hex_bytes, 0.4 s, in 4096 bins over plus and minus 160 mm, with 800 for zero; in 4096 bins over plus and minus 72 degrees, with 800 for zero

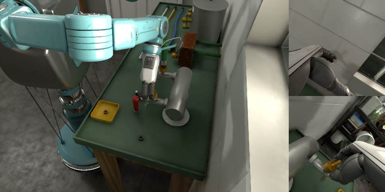R 12 510 483, -1 100 -1, -29 -1 -96, 16, tips 13 31 123, 24 65 125, 5 59 122. L 60 153 741, 33 35 -88, -94 1 -35, 96, tips 15 12 123, 21 -106 124, 4 -106 125. Base. Camera 704, -1 74 68, 100 2 0

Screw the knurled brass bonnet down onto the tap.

8497F37F581280380FD5677E7478348168AA83280080F801800800800800800800000800800800800800800800800800800800800
